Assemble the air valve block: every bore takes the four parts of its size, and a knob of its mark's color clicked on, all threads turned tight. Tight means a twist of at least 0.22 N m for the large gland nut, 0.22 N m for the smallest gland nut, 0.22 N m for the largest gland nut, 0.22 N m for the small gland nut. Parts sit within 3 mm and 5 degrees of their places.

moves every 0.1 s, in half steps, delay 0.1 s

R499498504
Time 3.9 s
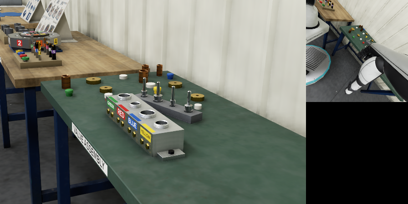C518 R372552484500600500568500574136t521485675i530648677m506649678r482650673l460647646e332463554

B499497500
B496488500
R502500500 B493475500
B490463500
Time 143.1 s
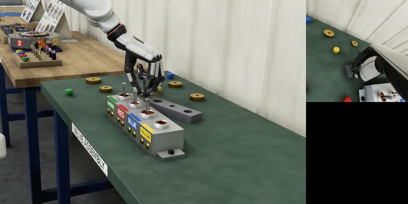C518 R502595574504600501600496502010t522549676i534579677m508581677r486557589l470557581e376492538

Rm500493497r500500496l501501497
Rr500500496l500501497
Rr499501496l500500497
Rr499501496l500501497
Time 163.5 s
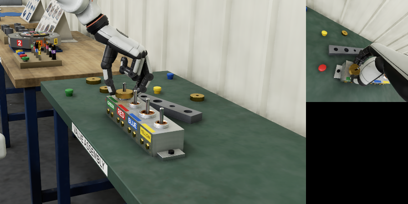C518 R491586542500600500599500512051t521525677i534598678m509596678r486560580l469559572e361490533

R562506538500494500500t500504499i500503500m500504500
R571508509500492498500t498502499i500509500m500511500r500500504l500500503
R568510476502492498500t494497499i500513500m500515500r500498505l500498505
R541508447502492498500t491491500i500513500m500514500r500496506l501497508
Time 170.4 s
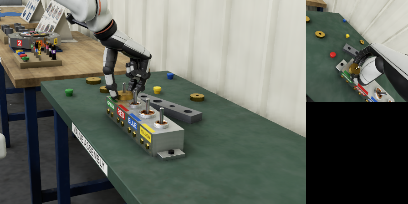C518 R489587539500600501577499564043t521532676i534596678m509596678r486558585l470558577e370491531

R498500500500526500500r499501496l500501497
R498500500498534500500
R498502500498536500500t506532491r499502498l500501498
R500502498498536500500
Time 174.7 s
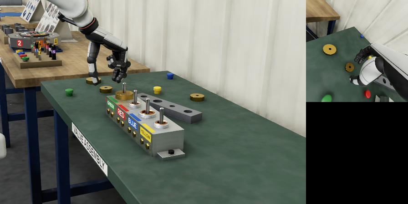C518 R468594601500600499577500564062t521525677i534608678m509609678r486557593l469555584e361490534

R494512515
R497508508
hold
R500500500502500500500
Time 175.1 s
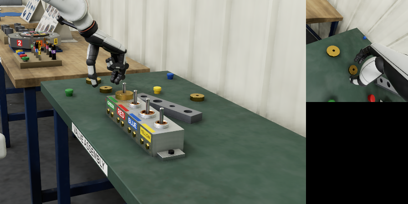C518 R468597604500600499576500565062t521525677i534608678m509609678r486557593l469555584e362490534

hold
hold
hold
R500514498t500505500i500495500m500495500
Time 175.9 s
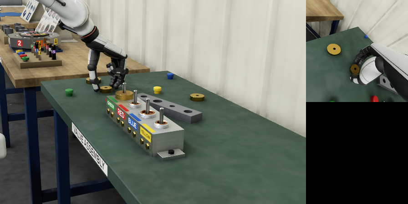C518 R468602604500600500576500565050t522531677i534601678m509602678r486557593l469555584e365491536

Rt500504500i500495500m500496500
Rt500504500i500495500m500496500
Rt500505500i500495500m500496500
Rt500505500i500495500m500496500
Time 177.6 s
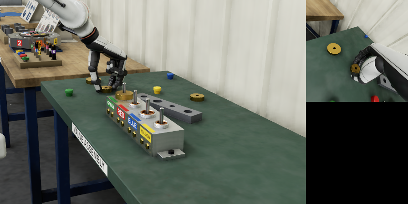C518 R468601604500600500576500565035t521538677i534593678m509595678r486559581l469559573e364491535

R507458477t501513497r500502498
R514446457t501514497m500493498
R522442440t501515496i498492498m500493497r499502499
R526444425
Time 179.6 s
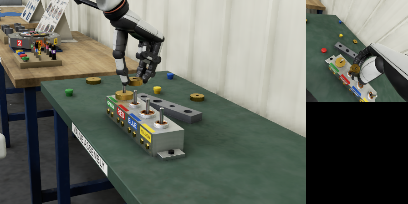C518 R497574521500600500574500568035t521538676i534593678m509595677r485561579l469560572e379493526

R501516496
R498508502
R498502502
R500500502
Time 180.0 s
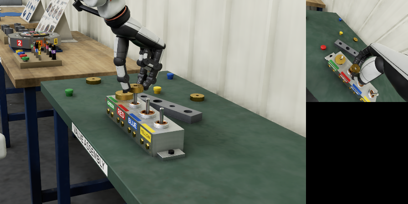C518 R497576521500600500574500568035t521538676i534593678m509595677r485561579l469560572e380493526

Rt502515497
hold
hold
hold
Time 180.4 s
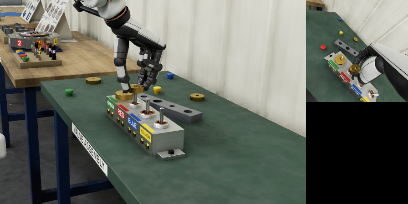C518 R497576521500600500574500568035t521538677i534593678m509595677r485561579l469560572e380493526

hold
R496496501
hold
R498498502
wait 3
R498500500
R498502500
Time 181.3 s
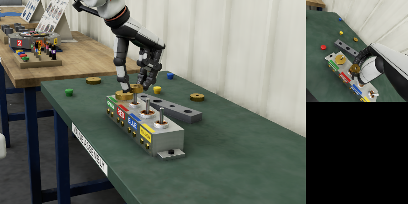C518 R497577521500600500574500568035t521538677i534593678m509595677r485561579l469560572e380493526

R498506502
R498508502
R498510502
R498510500
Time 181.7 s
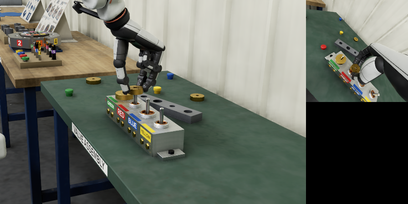C518 R497578521500600500574500568035t521538677i534593678m509595677r485561579l469560572e380493526

R498510500
R498510500
R500508500
R500508502
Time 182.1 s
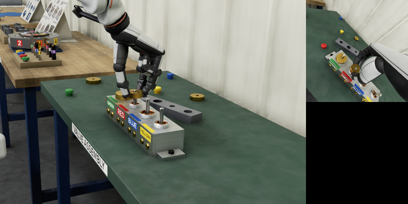C518 R497581521500600500574500568035t521538677i534593678m509595677r485561579l469560572e381493526

R498508502
R498510502
R498510500
R498510500
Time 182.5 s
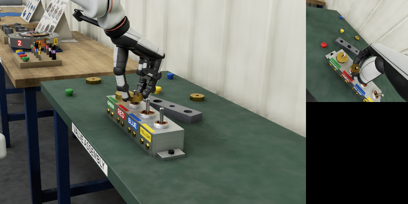C518 R497583521500600500574500568035t521538677i534593678m509595677r485561579l469560572e381494525

R498508500
R498508502
R498508502
R498510500
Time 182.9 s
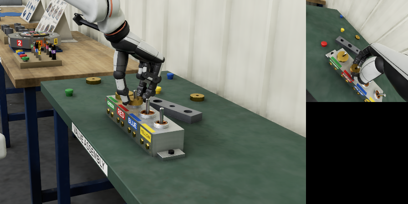C518 R497586521500600500574500568035t521538676i533593678m509595677r485561579l469560572e382494525

R498510500
R498496502
R498496502
hold
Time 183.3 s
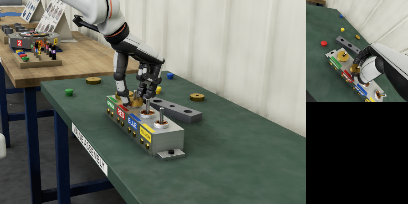C518 R497586521500600500574500568035t521538676i533593678m509595677r485561579l469560572e382494525

hold
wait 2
R498498502500528500500
R498498502500556500500
R498498502500562500500
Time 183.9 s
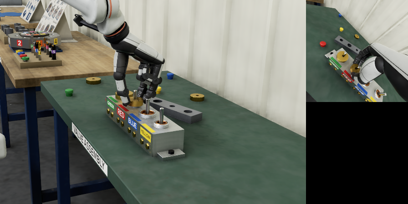C518 R497586521499600500582500557035t521538676i534593678m509595677r485561579l469560572e377492527

R498498500498556500500
R496500499498550500500
R496500499498546498500
R498498500498530498500
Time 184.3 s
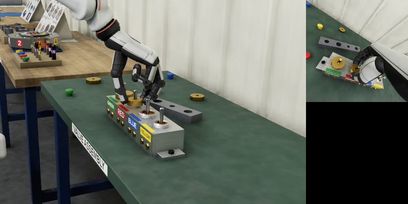C518 R497586521499600501598501519035t521539676i534594678m509596677r485561579l469560572e369491531

hold
hold
hold
R502500500496500499500t501508499i499495499m500496499
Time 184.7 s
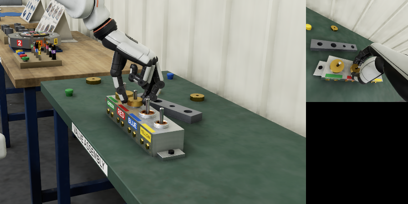C518 R497586521500600501599500510035t521539676i534594678m509596677r485561579l469560572e368491531

R508500501t500501500i500499500m500499500
R512500514498496500500t500499500i500501500m500501500
R521502527500494500500i500503500m500503500
R538504537500494500500t501502499i500504500m500504500
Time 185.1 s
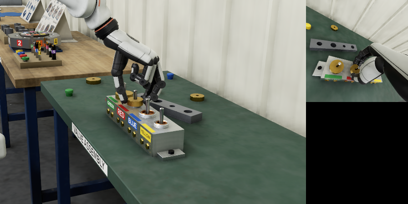C518 R499586523500600499599500512042t520532677i534593678m509596677r485561579l469560572e370491531

R554506533500494500500t501504499i500504500m500504500
R565508508500492498500t499503498i500509500m500508500r500499502l500499502
R561508478500492498500t495498498i500513500m500512500r500497508l501497507
R538506455500492498500t492488499i500516500m500516501r500498505l501498505
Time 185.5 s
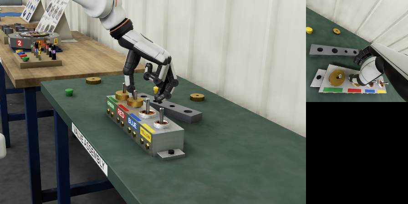C518 R510587528499600499599501516053t530528677i534602678m509604677r485560581l468559574e382494530

R510502441501490496500t486485500i500511500r501496506l501498507
R474502448501490496500t484479500i500506500m500505500r501497505l501499506
R448506469500490498500t486472501l501499505
R440504508500492498500t497474500r500500503
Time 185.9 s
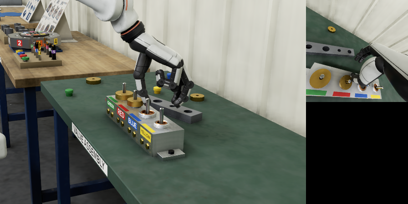C518 R511587518500600499598501521072t515523675i534616678m509617678r486556590l470556583e382494527

R455498537500492498500t502488500
R483498554500492500500t506505501r499501502l500500501
R510500560500492502500t507510501
R537502545500492502500t505510501r500501502
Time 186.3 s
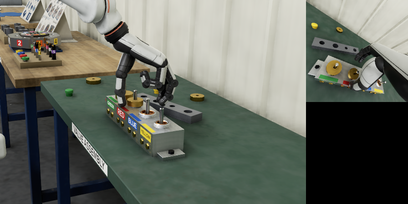C518 R504588528500600499596500528089t519506676i534616678m509616678r486556593l469556585e377492530

R553500523500494500500t503512501
R556500489500494500500t498515500
R543500461500492498500t493513500
R513500443501490496500t488509500
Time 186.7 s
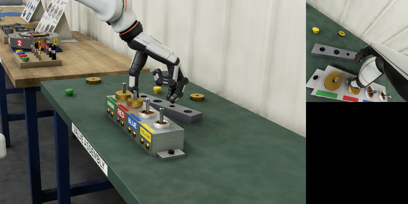C518 R514588530499600499595501531075t532520677i534616678m509616678r486557594l470556585e387495528

R481498441500490498500t487499500
R455498462502490498500t491491500
R439500492502492498500t496487500
R444500525500492500500t502486501
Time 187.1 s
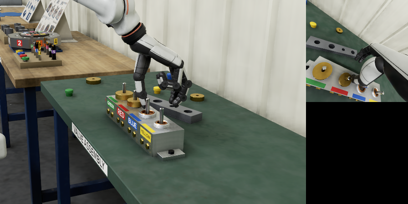C518 R510587520500600499593500537068t514527676i534616678m509617678r486557594l470556585e383494527

R463500550500494502500t507489501
R494500562502494502500t511496501
R523500557502494500500t512504501
R546500532500494500500t508511501
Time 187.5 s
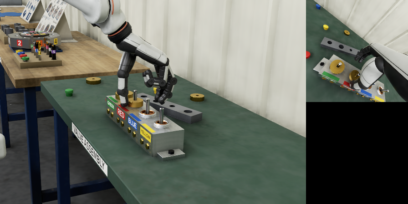C518 R505588531500600499590500543092t523503676i534616678m509616678r486557594l470556585e380493529

R556502503500494500500t502515500
R546502472500492498500t495514500
R527498449500490498500t491510500
R494498441500490498500
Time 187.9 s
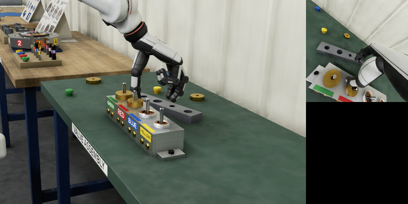C518 R514588530500600499589501546070t533525676i534616678m509617678r486557594l470556585e390496527

R462500451502490498500t488493500
R440500478502492498500t492486501
R434502510502494500500t498481501
R452502544500494500500t505485501
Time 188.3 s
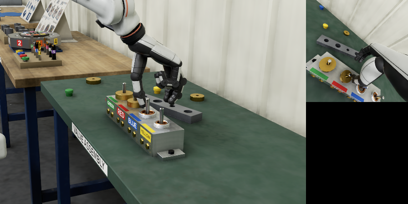C518 R507587522501600499586500551072t511523676i534616678m509616678r486557594l470556585e383494526

R478500564500494500500t510493501
R512500560500494502500t510500501
R541502544500492502500t508508501
R557502513502492500500t503511501
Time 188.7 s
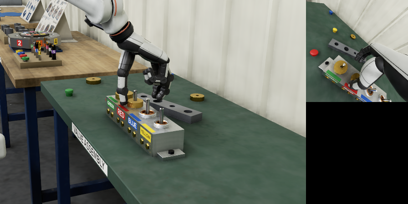C518 R506588534500600499583501556091t526504676i534616678m509616678r486557594l470556585e384494528

R557502483502492498500t497514500
R534500452500492498500t492512500
R510498435500490498500t489510500
R480498437499488496500t481504501
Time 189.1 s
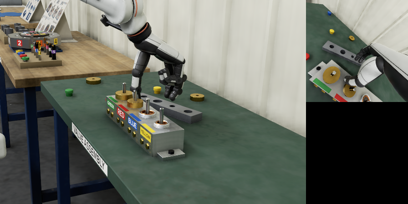C518 R513588531499600500581501558071t543524676i534616678m509617678r486557594l470556585e392497526

R450504449498488498500t480489501
R433508471498488498500t478477502
R432506483500488500500t480460503
R449504489t491448505
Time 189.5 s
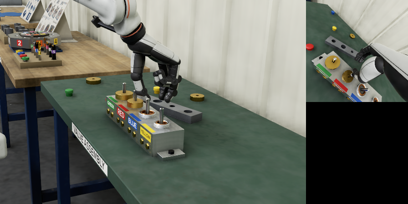C518 R504586523502600499577499564051t505544671i534616678m509617678r486557594l470556585e385495525

R470508498502498502500t504452503
Rt509492501
Rt511510502
R500500500t510515502
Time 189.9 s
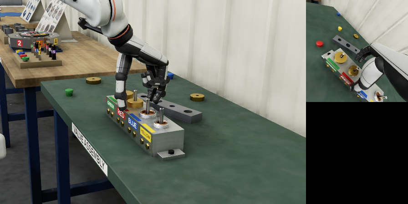C518 R500587522501600499576500565088t516508676i534616678m509617678r486557594l470556585e383494525

hold
hold
R500500500
hold
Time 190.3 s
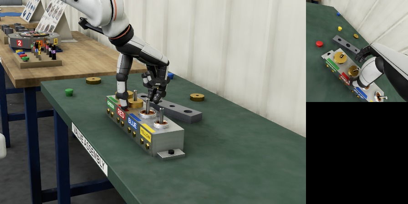C518 R501588523501600500576500565079t521516677i534616678m509617678r486557594l470556585e384494525

hold
hold
R492498497t500503500i500495500m500495500
R484496496
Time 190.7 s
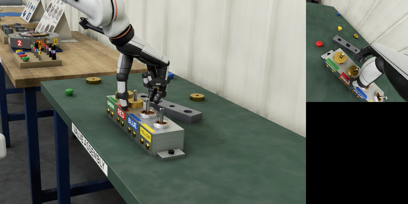C518 R500588522500600499576500565075t522517677i534613678m509614678r486557594l470556585e383494525

R483494494t500503500i500495500m500495500
R484494496t500504500i500495500m500495500
R490496497t500504500i500495500m500495500
Rt500504500i500495500m500495500
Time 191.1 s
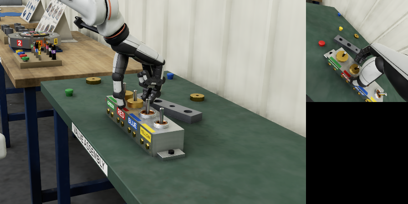C518 R497587521501600500576500565064t522522677i534607678m509607678r486557594l470556585e381493526

Rt500504500i500495500m500495500
Rt500505500i500495500m500495500
R498498502t500505500i500495500m500495500
Rt500505500i500495500m500495500
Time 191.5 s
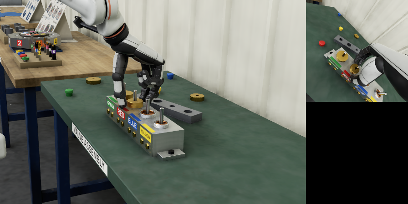C518 R497587521501600499576500565052t522528677i534600678m509601678r486557594l470556585e381493526

R498500502t500505500i500495500m500495500
Rt500505500i500495500m500495500
R498502500t500506500i500495500m500495500
R498502500t500506500i500495500m500495500
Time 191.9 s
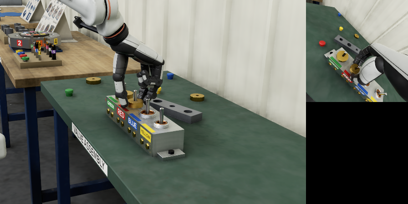C518 R497587521501600500576500565039t522534677i534594678m509595678r486557594l470556585e381493526

Rt499506500i500499500m500501500
Rt499501500i500498500m500499500
Rt501512497i499493498m500494498r500500498l501500498
Rt502523494i498487497m500487496r500500496l501500496
Rt503531490i498483495m500484494r500500496
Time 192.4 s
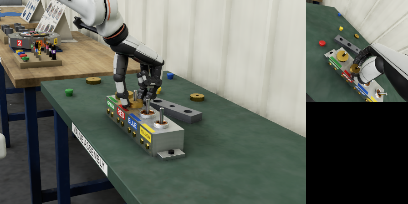C518 R497587521501600500576500565036t522537677i534593678m509594678r486557593l470556584e381493526

Rr500500496l501501496
Rr500500496l501501496
R500500502500502500500m499485494r500500496
R500500502500514500500t502529491r500501496l500501497
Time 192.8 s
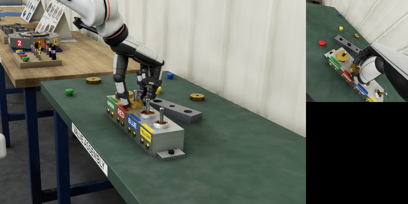C518 R497587521501600500576500565034t522538676i535593678m509594678r486557587l470557578e381493526

R498500502498528500500r499501496l500501497
R498500502498534500500
R500500500498534500500t506530491r499501497l500501497
R500500498498534500500
